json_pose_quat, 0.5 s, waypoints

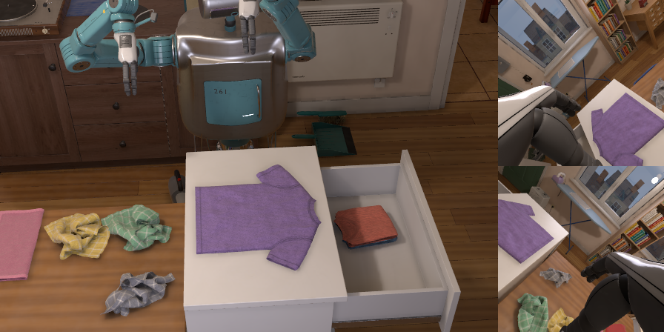R 419 -290 505, 0 0 -100, 100 0 0, 96, tips 15 -12 123, 21 106 124, 4 106 125. L 491 43 669, 1 1 -100, -100 0 -1, 96, tips 15 12 123, 21 -106 124, 4 -106 125. Base. Camera 2120 -11 1600, -76 2 -65, 5 100 -2
{"right": {"position": [0.419, -0.290, 0.505], "rotation": [0.002, 0.707, 0.707, 0.002], "gripper": 0.096, "thumb": [0.015, -0.012, 0.123], "index": [0.021, 0.106, 0.124], "middle": [0.004, 0.106, 0.125]}, "left": {"position": [0.491, 0.043, 0.669], "rotation": [0.006, -0.707, 0.707, -0.002], "gripper": 0.096, "thumb": [0.015, 0.012, 0.123], "index": [0.021, -0.106, 0.124], "middle": [0.004, -0.106, 0.125]}, "base": [0.000, 0.000, 0.000]}

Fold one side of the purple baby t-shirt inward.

{"right": {"position": [0.424, -0.289, 0.504], "rotation": [0.000, 0.707, 0.707, 0.000]}, "left": {"position": [0.496, 0.044, 0.666], "rotation": [0.004, -0.707, 0.707, -0.001]}, "base": [0.113, 0.015, 0.000]}
